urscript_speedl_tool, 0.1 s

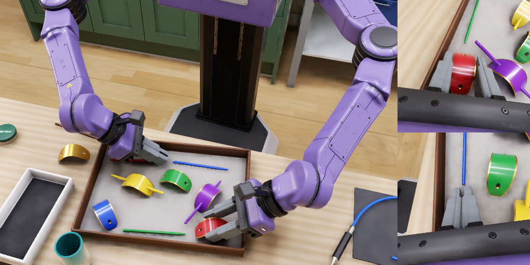R -89 744 552, 71 70 -1, -2 0 -100, 5. L 27 732 373, -78 62 -6, -8 0 100, 34. Camera 768, 0 77 64, 100 0 0

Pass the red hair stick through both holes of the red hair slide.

speedl(in_tool([0.051, 0.006, -0.107, -0.12, -0.02, 0.26]), a=5) # right
rq_move(254) # right
speedl(in_tool([0.099, 0.011, -0.052, 0.01, 0.00, -0.13]), a=5) # left
rq_move(254) # left
